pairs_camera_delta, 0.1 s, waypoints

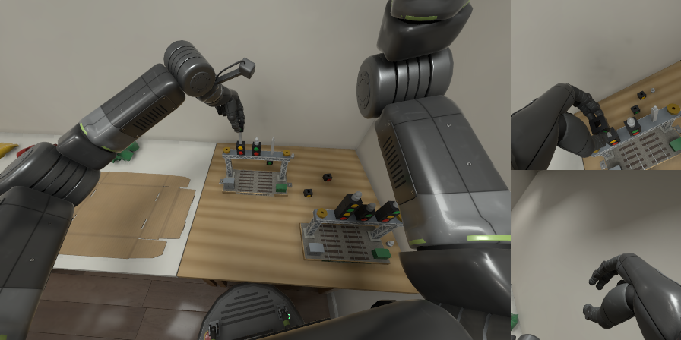R -46 -315 132, -59 11 80, -50 -83 -26, 31, tips 14 23 124, 24 70 125, 6 70 125, -10 40 66, -22 39 59. L -51 -138 527, 24 65 72, -7 75 -65, 22, tips 14 -27 124, 23 -64 125, 6 -64 125, -10 -43 56, -22 -42 51. Base. Head -11 46. Camera 585, 1 -65 -76

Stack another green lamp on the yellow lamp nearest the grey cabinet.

R: position x=+0 y=+0 z=+0 rotation rx=-0.1 ry=+0.3 rz=-0.4 grip=+1 thumb thumb_x=+0 thumb_y=+0 thumb_z=+0 index index_x=+0 index_y=+1 index_z=+0 ring ring_x=+0 ring_y=+0 ring_z=+0 little little_x=+1 little_y=+0 little_z=+0 | L: position x=+0 y=+5 z=+6 rotation rx=-0.3 ry=-0.2 rz=-0.2 grip=-15 thumb thumb_x=+2 thumb_y=-19 thumb_z=-6 index index_x=-1 index_y=+11 index_z=-3 middle middle_x=-1 middle_y=+9 middle_z=-4 ring ring_x=+0 ring_y=+1 ring_z=+0 little little_x=+1 little_y=+0 little_z=+0 | base forward=+0 left=+0 turn_left=+0.1 | head pan=+0.4 tilt=+0.0
